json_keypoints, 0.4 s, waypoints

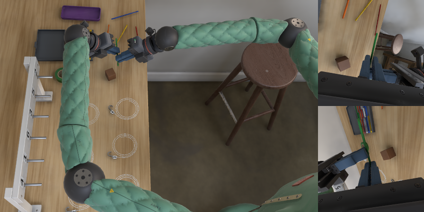R 921 116 915, 46 69 -55, -30 -46 -83, 4. L 957 110 919, -13 -64 -76, -44 -65 62, 7. Camera 251 584 2127, 31 -34 -89, -63 -77 7
{"right": {"points": [865.2, 32.9, 981.1, 924.1, 121.7, 924.6, 916.9, 110.7, 904.9]}, "left": {"points": [972.8, 186.8, 1010.3, 951.3, 101.5, 927.6, 963.2, 119.4, 910.6]}}

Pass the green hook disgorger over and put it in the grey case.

{"right": {"points": [865.0, 32.8, 980.6, 926.2, 125.3, 930.8, 914.3, 106.9, 897.7]}, "left": {"points": [971.9, 186.7, 1010.6, 952.0, 103.8, 925.5, 960.8, 117.0, 913.1]}}
